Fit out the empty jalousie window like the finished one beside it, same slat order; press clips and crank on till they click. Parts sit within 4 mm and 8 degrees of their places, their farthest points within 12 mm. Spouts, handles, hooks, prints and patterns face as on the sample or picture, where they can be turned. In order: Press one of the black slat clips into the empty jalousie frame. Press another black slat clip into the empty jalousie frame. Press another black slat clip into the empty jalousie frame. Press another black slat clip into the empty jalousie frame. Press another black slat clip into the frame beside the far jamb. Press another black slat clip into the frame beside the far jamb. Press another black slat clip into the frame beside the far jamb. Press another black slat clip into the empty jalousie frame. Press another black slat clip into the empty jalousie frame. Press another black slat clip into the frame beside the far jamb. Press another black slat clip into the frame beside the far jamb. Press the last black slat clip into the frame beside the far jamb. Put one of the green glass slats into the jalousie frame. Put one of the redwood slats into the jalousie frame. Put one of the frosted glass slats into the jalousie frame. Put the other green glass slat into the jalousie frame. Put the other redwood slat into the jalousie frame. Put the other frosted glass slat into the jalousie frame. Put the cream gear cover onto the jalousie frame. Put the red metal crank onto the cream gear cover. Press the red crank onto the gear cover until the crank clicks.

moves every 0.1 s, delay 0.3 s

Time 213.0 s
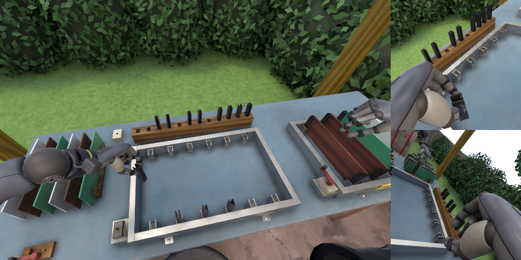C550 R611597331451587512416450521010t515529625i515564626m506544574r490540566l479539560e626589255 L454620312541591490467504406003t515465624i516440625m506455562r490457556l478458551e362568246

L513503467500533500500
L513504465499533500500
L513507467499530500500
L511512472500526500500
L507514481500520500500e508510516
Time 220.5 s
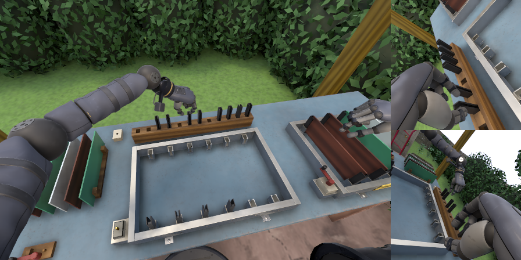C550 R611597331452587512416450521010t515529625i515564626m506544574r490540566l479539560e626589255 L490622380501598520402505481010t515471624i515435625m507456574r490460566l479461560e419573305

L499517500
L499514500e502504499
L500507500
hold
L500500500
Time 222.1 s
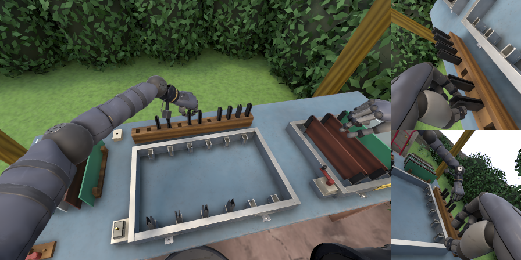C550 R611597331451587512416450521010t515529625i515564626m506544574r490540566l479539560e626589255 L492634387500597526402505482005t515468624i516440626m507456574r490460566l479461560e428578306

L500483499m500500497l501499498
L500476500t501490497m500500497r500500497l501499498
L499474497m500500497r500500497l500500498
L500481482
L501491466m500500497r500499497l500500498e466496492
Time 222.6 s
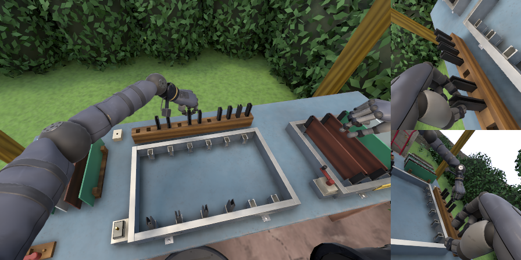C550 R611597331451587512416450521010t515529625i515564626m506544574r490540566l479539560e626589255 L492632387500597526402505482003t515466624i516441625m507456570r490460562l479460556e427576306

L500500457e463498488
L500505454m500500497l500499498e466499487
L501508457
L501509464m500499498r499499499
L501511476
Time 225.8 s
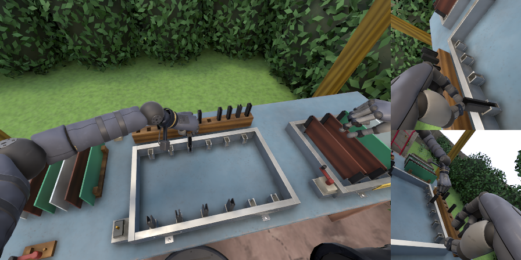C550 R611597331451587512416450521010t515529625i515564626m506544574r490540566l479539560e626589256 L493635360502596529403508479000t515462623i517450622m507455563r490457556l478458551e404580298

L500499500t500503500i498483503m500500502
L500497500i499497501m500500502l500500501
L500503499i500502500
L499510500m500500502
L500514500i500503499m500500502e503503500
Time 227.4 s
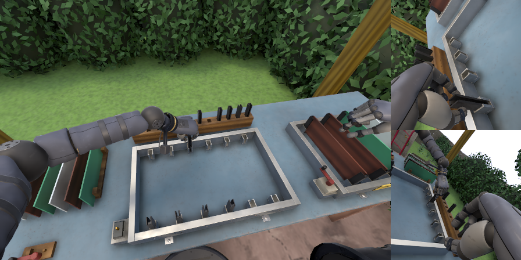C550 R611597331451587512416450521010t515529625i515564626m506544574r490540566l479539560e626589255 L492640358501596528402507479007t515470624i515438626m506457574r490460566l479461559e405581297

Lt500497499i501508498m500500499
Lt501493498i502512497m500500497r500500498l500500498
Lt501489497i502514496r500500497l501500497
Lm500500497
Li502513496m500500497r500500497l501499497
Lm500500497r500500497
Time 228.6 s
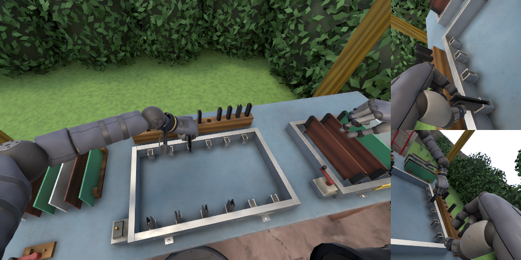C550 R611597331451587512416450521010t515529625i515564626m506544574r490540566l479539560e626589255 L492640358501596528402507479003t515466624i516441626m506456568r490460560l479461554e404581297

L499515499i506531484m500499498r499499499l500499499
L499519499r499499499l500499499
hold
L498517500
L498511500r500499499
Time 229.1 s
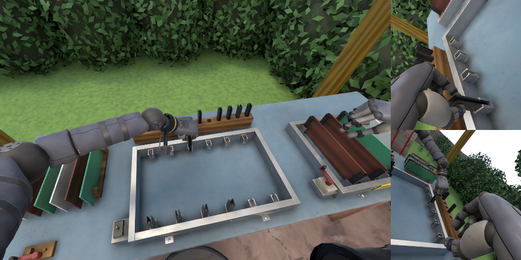C550 R611597331451587512416450521010t515529625i515564626m506544574r490540566l479539560e626589256 L493641359502596529403508479001t514465624i516442626m507456564r490459557l478459552e405582297

L498505500
L499501500
L499498499
L499498499
hold
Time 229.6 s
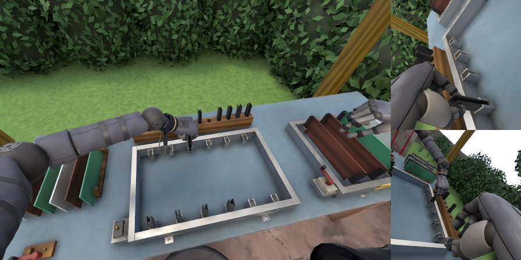C550 R611597331451587512416450521010t515529625i515564626m506544574r490540566l479539560e626589256 L492641359501596528403508479002t515465624i516442626m507455563r490458556l478458551e405582297

hold
L499500499t501485495i502517494
L499501499t500501500i500501500
Lt500502500i500499500
L499499500t500503500i500498500
L499491500t500503500i500497499
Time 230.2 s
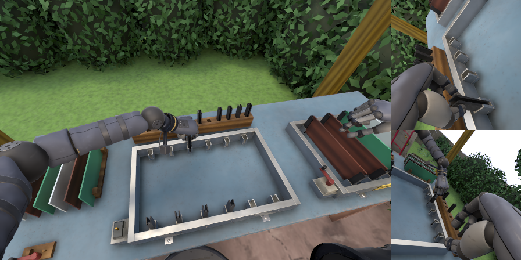C550 R611597331451587512416450521010t515529625i515564626m506544574r490540566l479539560e626589255 L492641358501596528403507479003t515466624i516441626m507455563r490458556l478458551e404582296

L499482501t500504500i500496499m500500502r500501502l500501501
L495474506t500502500m500499504r500503503l500501504
L488472512500501500500m500500505r500501506l500501503
L477478523m500502507r500501504l501501506
L468486532499501501500r500500503l501501504
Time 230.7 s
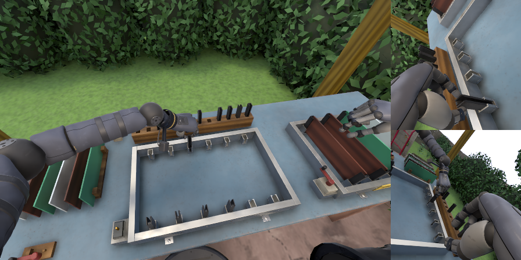C550 R611597331451587512416450521010t515529625i515564626m506544574r490540566l479539560e626589255 L492635359501596528402507479010t515470624i516436625m507455564r490458557l478459552e404580297

L464489536499502501500r500500502l501501504
L465492536m500500502r500500502
L470500531500501500500m500500502r500500502e509497507
L477507523500501501500r500500502e510500506
L487513513m499500502r500500502e509506503
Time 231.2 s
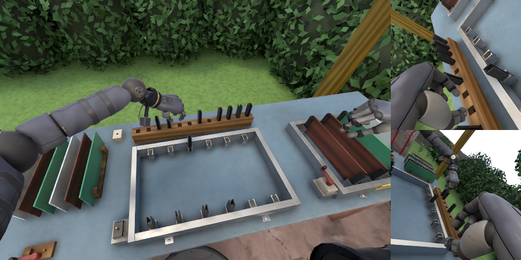C550 R611597331451587512416450521010t515529625i515564626m506544574r490540566l479539560e626589255 L478626372500596527402506481010t515471624i515435625m507457572r490460563l479461558e403575298

L496518504e506509500
L500518500500500500500e504508499
L499515500
L499508500
hold
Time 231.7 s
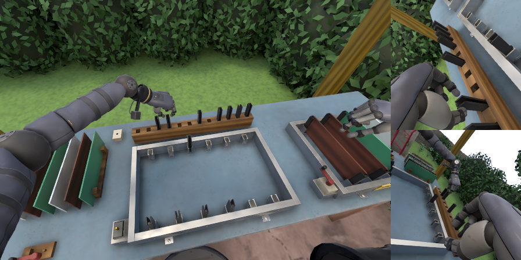C550 R611597331451587512416450521010t515529625i515564626m506544574r490540566l479539560e626589255 L468632383500597526402505483010t515471624i516435625m506457574r490460566l479461559e407576300

hold
hold
L500500500t500497501i500504500
hold
Lt500496500i500505500
Lt500495500i500505500
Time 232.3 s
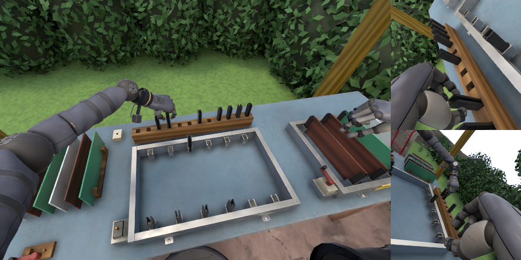C550 R611597331451587512416450521010t515529625i515564626m506544574r490540566l479539560e626589255 L468634383500597526402505482010t515471624i516435625m506457574r490460566l479461559e408578300

Lt500495500i500505500
Lt500499499i500502499
Lt501495498i501506498m500500499r500500499l500500499
Lt502490496i502510496m501500497r500500497l500500497
L500496500t502488496i502510496l501500497
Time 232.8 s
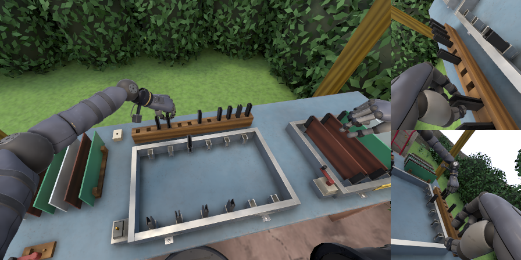C550 R611597331451587512416450521010t515529625i515564626m506544574r490540566l479539560e626589255 L468634383500597526402505482003t515467625i515439626m506457574r490460566l479461559e408578300

L500487500i501510497m500500497r500500497
L500479500t501489497i501510497m500500497r500500497l501499498
L500474499m500500497l500500498
L501477490i502511496m500500497r500500497l500500498
L502486474m500500497r500500497l500500498
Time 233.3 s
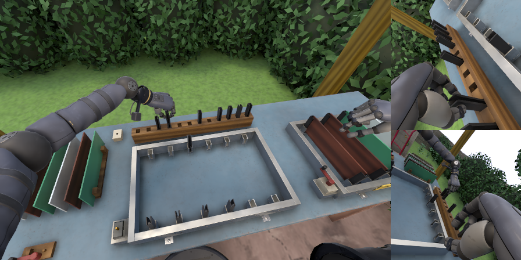C550 R611597331451587512416450521010t515529625i515564626m506544574r490540566l479539560e626589255 L468632383500597526402505482002t515466624i516441625m507457572r490460563l479461556e407577300

L503496462e471496484
L504502456m500500497r500499498l500499498e471496482
L505506456
L505509460m500500497
L504511470m500499498r500499499l500499499
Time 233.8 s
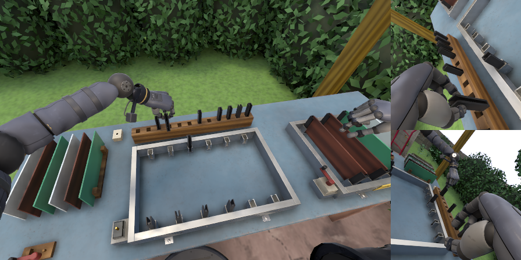C550 R611597331451587512416450521010t515529625i515564626m506544574r490540566l479539560e626589255 L469623373500596527402505482002t515466624i516441625m507456567r490460559l479460553e398573295

L502512483
L501509493
L500504498m500499499r499499499l500499499
hold
hold
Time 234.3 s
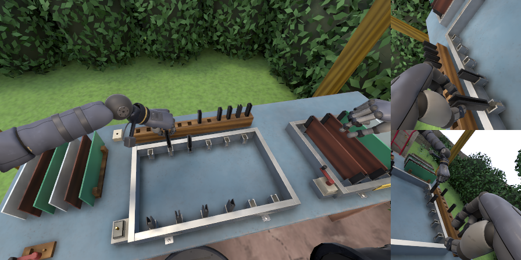C550 R611597331451587512416450521010t515529625i515564626m506544574r490540566l479539560e626589256 L471628354500596526402505482003t515466624i516441625m507455564r490459557l478459551e388574288

hold
L500503501500499500500
L501506502
L501507501500499501500
L500507500
L500507500501500500500
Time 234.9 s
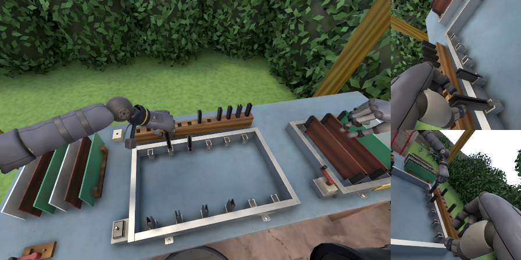C550 R611597331451587512416450521010t515529625i515564626m506544574r490540566l479539560e626589255 L471630354500596526402505482003t515466624i516441625m507455563r490458556l478458551e388575288

L500508500
L500512500
L500515500
L500514500
L500511500
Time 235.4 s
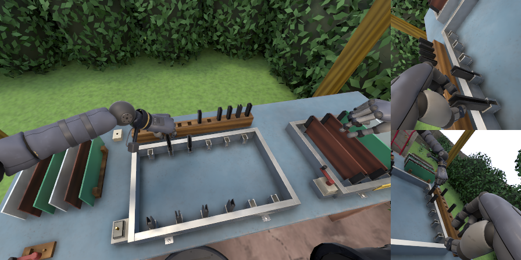C550 R611597331451587512416450521010t515529625i515564626m506544574r490540566l479539560e626589255 L471634355499596527402505481003t515466624i516441625m507455563r490458556l478458551e389577288

hold
hold
L499500500
hold
Lt501485495i502513495r500499500
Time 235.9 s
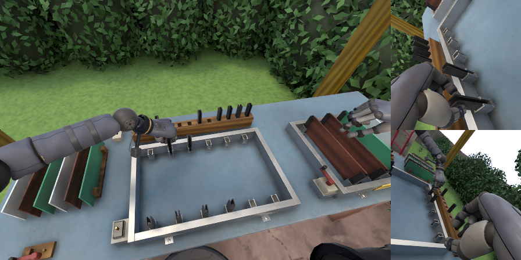C550 R611597331451587512416450521010t515529625i515564626m506544574r490540566l479539560e626589255 L472640355499596527402505481003t515466624i516441625m507455563r490458556l478458551e390580287

L500502500t503476491i504522491m500501501r500499501l501501501
L500505500t503470487i505527487r500499500
L500507500
L500510499t504471487i506528487m500500499e501500501
L499514500l500499499e502502501
L499517500
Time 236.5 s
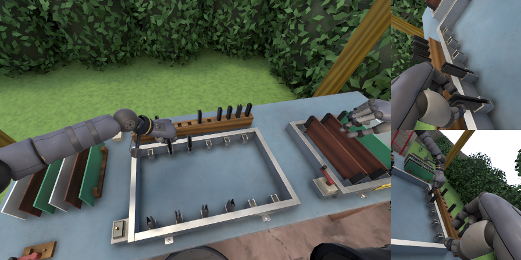C550 R611597331451587512416450521010t515529625i515564626m506544574r490540566l479539560e626589256 L472641355499596527402505481001t514465624i516441625m507456564r490457557l478459551e390580287

L500518500
L500516500
L499510500
L499503501
L500499501
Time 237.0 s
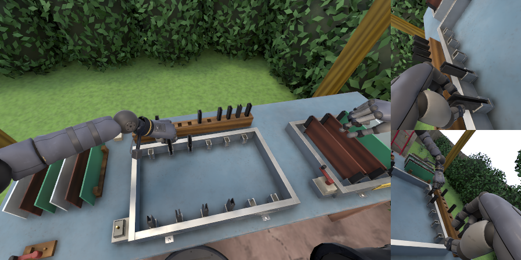C549 R611597331451587512416450521010t515529625i515564626m506544574r490540566l479539560e626589257 L472642356500596529402506481001t514465624i516442625m507455563r490457556l478458551e391580289

L500497500
L500497500
L500497500
hold
hold
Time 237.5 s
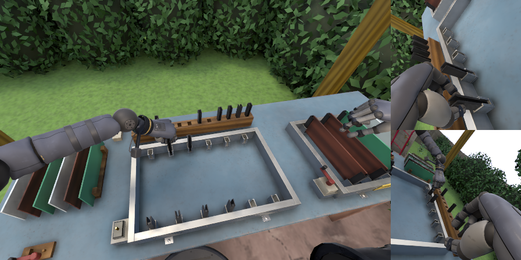C550 R611597331451587512416450521010t515529625i515564626m506544574r490540566l479539560e626589255 L471641354499596527402504481002t515465624i516442625m507455563r490457556l478458551e390579287

L500499500t502484495i503515495
L500500500t499500500i500500501
Lt500501500i500498500
L500499500t500502499i499497499
L499492500t500503499i499497499
L499483501i499497500
L497476504t500503500i500498500m500500501r500500501l500501501
L493474510m500501505r500502503l500502503
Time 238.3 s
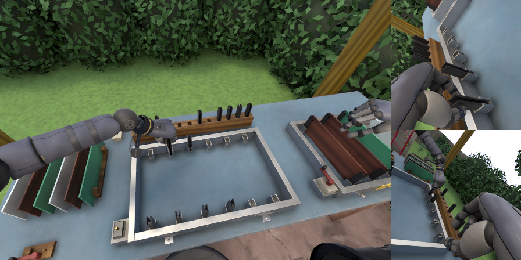C550 R611597331451587512416450521010t515529625i515564626m506544574r490540566l479539560e626589256 L472641355499596527402505481005t515468624i516440626m507455563r490457556l478458551e390580287

L486479524t500501501i500499500m500503506r500503504l501503504
L479485536499501500500m500501507r500500505l501502505
L476489541r500501504l501501503
L477492540e516495514
L481499533m499500502r500500502l500500502
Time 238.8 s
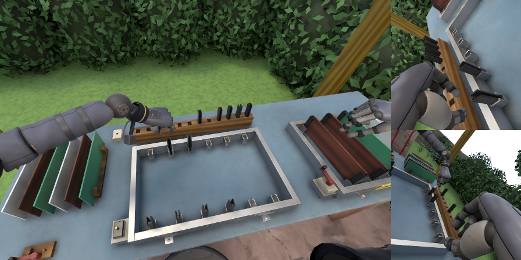C550 R611597331451587512416450521010t515529625i515564626m506544574r490540566l479539560e626589256 L468629361499596527402505481010t515471624i515436625m507457567r490459559l478460553e390575289

L486507524m499500502r500500502
L492515512500500500500m500500502r500500502
L497517503m500500502r500500502l501500502
L500516500m500499502r500500502
L500513499
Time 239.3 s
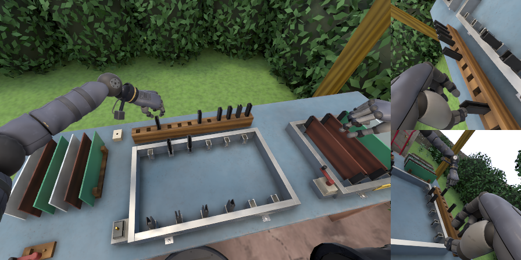C550 R611597331451587512416450521010t515529625i515564626m506544574r490540566l479539560e626589255 L457627380500597526402505482010t515471624i515435625m506457572r490459564l478461558e398574295

L500508499
hold
hold
Lt500495500i500503500
Li500504500
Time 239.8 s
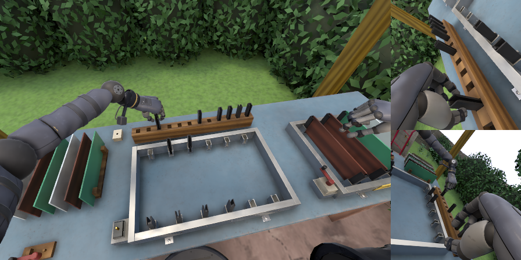C550 R611597331451587512416450521010t515529625i515564626m506544574r490540566l479539560e626589255 L456635380500597526402505482010t515471624i515435625m506457574r490460566l479461559e400578295

Lt500495500i500504500
Lt500495500i500505500
Lt500499500i500501500
Lt501496498i501504498m500500499r500500499
Lt501491497i501508497m500500497r500500497l500500498
Lt502488496i502511496
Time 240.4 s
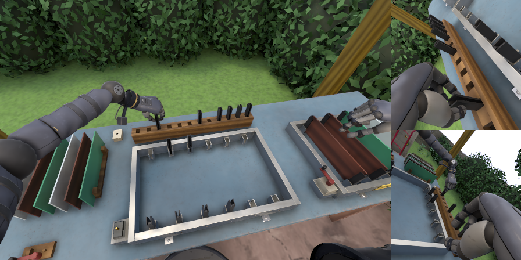C550 R611597331451587512416450521010t515529625i515564626m506544574r490540566l479539560e626589255 L456635380500597526402505482004t515467625i515439626m506456574r490460566l479461559e400578295

L500498500t501489497m500500497r500500497l501500497
L500491500m500500497r500500497l501499497
L500482500m500500497
L500475499m500500497r500500497l500500498
L499473495m500500497r500500497l500500498e490485499
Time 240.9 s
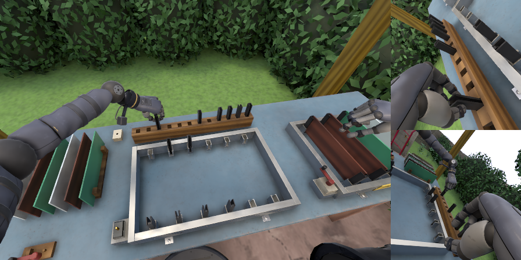C550 R611597331451587512416450521010t515529625i515564626m506544574r490540566l479539560e626589255 L456634380500597526402505482002t515466624i516440625m506456571r490460563l479461557e400578295

L496481481e478488488
L492492465m500500497r500499497l500499498e468495477
L490501455e465499470
L490505453m500500497l500499498e468500469
L492508456e473500471
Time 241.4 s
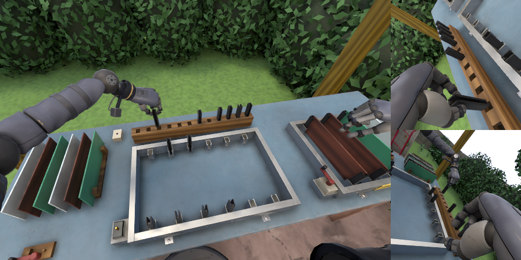C550 R611597331451587512416450521010t515529625i515564626m506544574r490540566l479539560e626589255 L456623378500596526402505482002t515466624i516440625m506456567r490460559l479460554e394572293

L494510463m500499498r499499499l500499499e479500475
L496511476
L498512488
L499508496
hold
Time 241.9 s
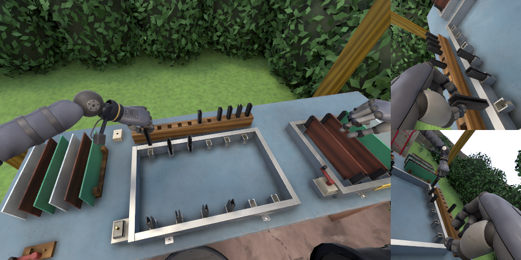C550 R611597331451587512416450521010t515529625i515564626m506544574r490540566l479539560e626589256 L451626353500596527402505482002t515466624i516440625m507456563r490459557l478459551e378572278

hold
hold
L500502501500499500500
L500505501501497500500
L501507501
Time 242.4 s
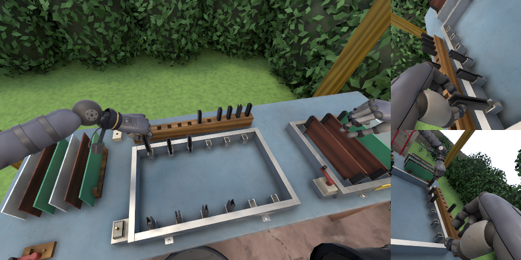C550 R611597331451587512416450521010t515529625i515564626m506544574r490540566l479539560e626589255 L450629350500597526402505482003t515466624i516440625m507455563r490458556l478458551e377573275

L500507500
L500508500
L500509500
L500512500
L499515500
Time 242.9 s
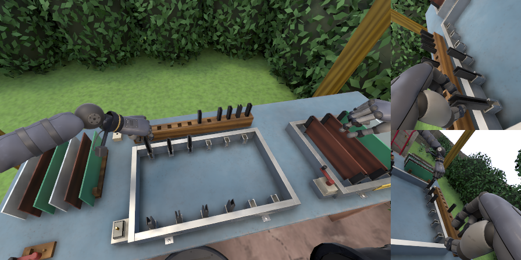C550 R611597331451587512416450521010t515529625i515564626m506544574r490540566l479539560e626589255 L450632350499596527402505479003t515466624i516440625m507455563r490458556l478458551e377574275

L499514499
L500511499
L500506500
hold
hold
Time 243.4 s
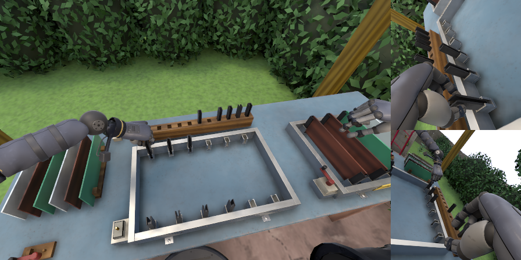C550 R611597331451587512416450521010t515529625i515564626m506544574r490540566l479539560e626589255 L450639350499596527402505479003t515466624i516440625m507455563r490458556l478458551e378577275

hold
L500502500t503482493i503517494m500500501r500499500
L500505500t504472488i505526488
L500507499t504471487i505527487
L500510499500500501500i505528487
L499514499m500500499
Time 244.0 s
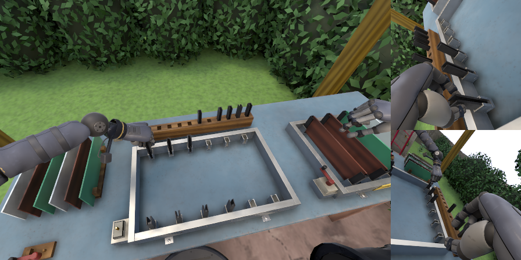C550 R611597331451587512416450521010t515529625i515564626m506544574r490540566l479539560e626589255 L450641351499596527402505479002t515465624i517440625m507455563r490458556l478458551e378578275

L499517499r500500499
L499517500
L499516500
L499510500
L499503500
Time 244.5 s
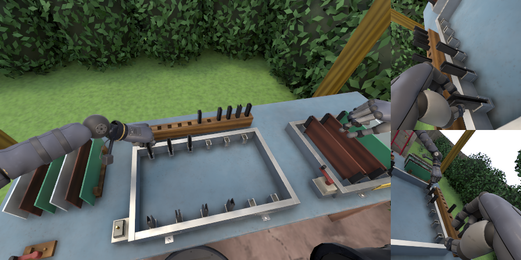C549 R611597331451587512416450521010t515529625i515564626m506544574r490540566l479539560e626589257 L450642352499596529402505479001t514464623i516440625m507455563r490457556l478458551e379579276

L499499500
L499497500
L500497500
L500497500
Le499495501
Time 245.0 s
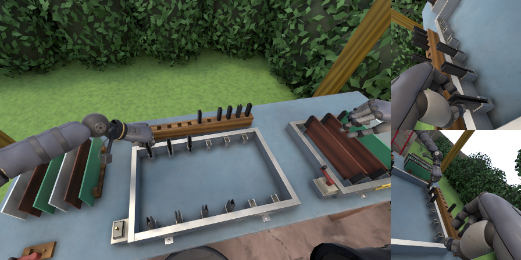C550 R611597331451587512416450521010t515529625i515564626m506544574r490540566l479539560e626589255 L450641350498596527402504479001t515464624i516441625m507455562r490457556l478458551e378579275

hold
hold
R493503507501499499500 L500499500t502478491i504521491
R485506515502498497500 L500500500t500492498i501507498
R477508524503497495500 Lt500501500i500499500
